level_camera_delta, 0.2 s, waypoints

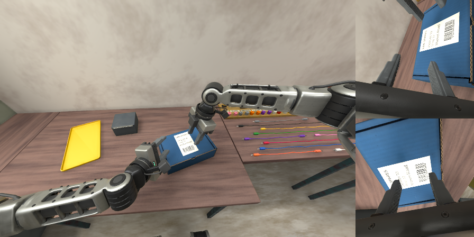R 68 407 313, -21 98 -6, 37 2 -93, 50. L -52 395 261, 39 37 84, 19 87 -46, 50. Base. Camera 539, 0 69 72, 100 0 0

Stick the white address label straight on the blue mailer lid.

R555465529500501500500 L500500500500499500500 B500500500
